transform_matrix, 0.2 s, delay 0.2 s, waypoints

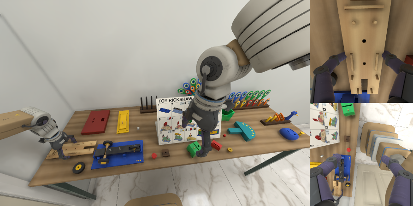R 268 -148 1097, 0 1 -100, -100 -8 0, 85, tips 0 -51 146, 0 50 147. L 444 454 782, 1 1 -100, 100 1 1, 73, tips 0 51 146, 0 -38 147. Base. Head -7 41. Camera 104 -9 1401, 75 -9 -66, -12 -99 0
right matrix: 0.084 -0.996 -0.002 0.268 -0.996 -0.084 0.008 -0.148 -0.008 0.001 -1.000 1.097; gripper: 0.085; thumb: 0.000 -0.051 0.146; index: 0.000 0.050 0.147
left matrix: -0.012 1.000 0.008 0.444 1.000 0.012 0.007 0.454 0.007 0.008 -1.000 0.782; gripper: 0.073; thumb: 0.000 0.051 0.146; index: 0.000 -0.038 0.147
base: 0.000 0.000 0.000
head: -0.124 0.714

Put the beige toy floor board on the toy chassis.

right matrix: 0.084 -0.996 -0.002 0.268 -0.996 -0.084 0.010 -0.148 -0.010 0.001 -1.000 1.097
left matrix: -0.003 1.000 0.003 0.445 1.000 0.003 0.001 0.443 0.001 0.003 -1.000 0.819; gripper: 0.058; thumb: 0.000 0.009 0.138; index: 0.000 0.015 0.123
